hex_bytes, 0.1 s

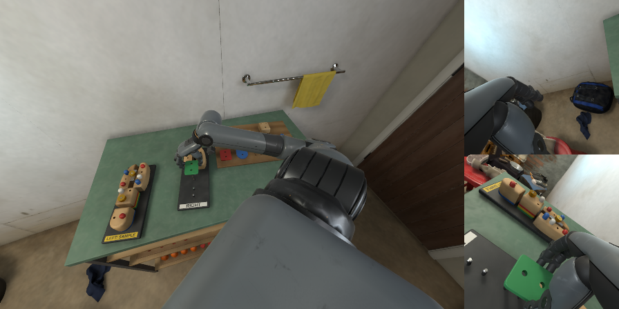R -172 529 390, 1 100 -1, -100 1 -10, 51, tips 17 13 123, 27 80 125, 6 81 124, -13 42 56. L -559 274 -204, 0 100 0, 79 0 -61, 96, tips 17 13 122, 29 -106 123, 6 -107 125, -18 -107 121. Base. Head -52 50. Camera 630, 0 77 64, 100 0 0

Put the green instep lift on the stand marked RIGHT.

8027F881F8008008009E1800800800800800800800800800800800800800800800800800800000800800800800800800800800800800800800800800800800800
